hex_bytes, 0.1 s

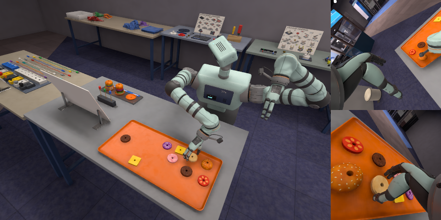R 172 758 607, -1 100 0, -85 -1 -52, 60, tips 13 4 104, 18 76 106, 3 75 106. L 440 452 613, 0 100 0, 45 0 89, 81, tips 13 10 103, 18 -89 104, 3 -90 105. Base. Camera 782, 2 61 80, 100 -4 0

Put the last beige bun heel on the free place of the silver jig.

80980481180080080065080181D8008008008008007E6800800800800800800800000800800800800800800800800800800800800
